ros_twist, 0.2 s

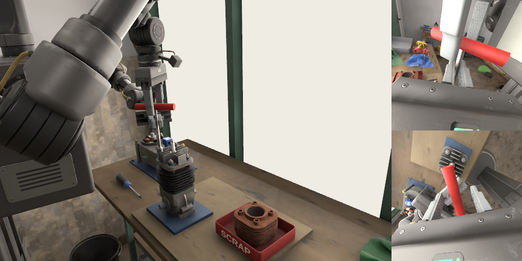R 349 48 366, 0 0 -100, -69 -72 0, 58. L 346 39 322, -22 -97 0, -97 22 0, 9. Base. Camera 98 -724 565, 41 85 -32, 89 -46 -6

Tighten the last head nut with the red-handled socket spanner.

right_twist: {linear: {x: 0.002, y: -0.069, z: 0.001}, angular: {x: 0.00, y: 0.01, z: 0.00}}
right_gripper: {position: 0.098}
left_twist: {linear: {x: 0.000, y: 0.000, z: 0.000}, angular: {x: 0.00, y: 0.00, z: 0.00}}
left_gripper: {position: 0.007}
cmd_vel: {linear: {x: 0.000, y: 0.000}, angular: {z: 0.00}}
